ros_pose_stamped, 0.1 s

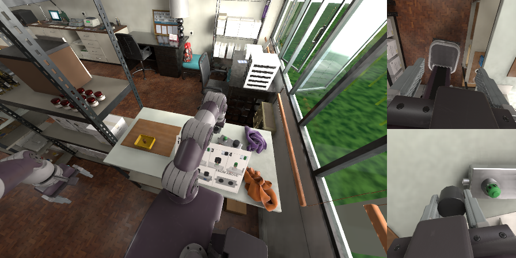R 26 -686 110, 0 0 -100, -100 2 0, 43. L 460 -34 312, 0 0 -100, 0 -100 0, 94. Base. Head -69 52. Camera -31 -74 874, 22 -58 -79, -93 -36 0
right_pose: {position: {x: 0.0258, y: -0.6863, z: 0.1096}, orientation: {x: -0.700, y: 0.714, z: -0.001, w: 0.001}}
right_gripper: {position: 0.0434}
left_pose: {position: {x: 0.4601, y: -0.0340, z: 0.3125}, orientation: {x: -1.000, y: 0.000, z: 0.001, w: 0.001}}
left_gripper: {position: 0.0940}
base: {forward: 0.0000, left: 0.0000, turn_left: 0.000}
head: {pan: -1.202, tilt: 0.901}

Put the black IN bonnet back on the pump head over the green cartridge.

right_pose: {position: {x: -0.0169, y: -0.6784, z: 0.1145}, orientation: {x: -0.697, y: 0.717, z: 0.004, w: 0.002}}
right_gripper: {position: 0.0337}
left_pose: {position: {x: 0.4594, y: -0.0344, z: 0.3128}, orientation: {x: -1.000, y: 0.000, z: 0.000, w: 0.000}}
base: {forward: 0.0000, left: -0.0001, turn_left: 0.000}
head: {pan: -1.199, tilt: 0.900}
